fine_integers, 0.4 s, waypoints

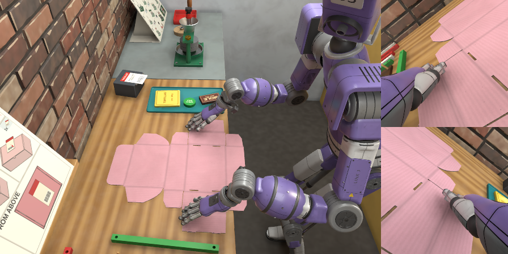R 430 -166 781, -13 0 -99, 99 -1 -13, 30, tips 55 104 74, 26 143 98, 4 155 99, -18 145 97. L 434 262 781, -13 0 -99, -99 1 13, 31, tips 55 -104 75, 27 -144 94, 5 -155 100, -18 -145 97. Base. Camera 482 849 1752, 3 -73 -69, -100 -3 -1
43047,-16622,78078,-21660,-21402,1384,3024,5543,10394,7442,2643,14304,9784,392,15532,9943,-1762,14451,9714,43420,26236,78100,21457,-21671,-1377,3085,5529,-10369,7450,2691,-14438,9416,492,-15470,10036,-1763,-14477,9704,0,0,0

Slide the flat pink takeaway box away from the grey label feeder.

36554,-16598,77984,-21626,-21368,1436,2776,5442,10417,7435,2704,14285,9710,479,15008,10481,-1751,14440,9787,36964,26248,78000,21414,-21589,-1476,2840,5595,-10408,7465,2690,-14289,9745,384,-15046,10539,-1753,-14416,9776,-7,-15,0
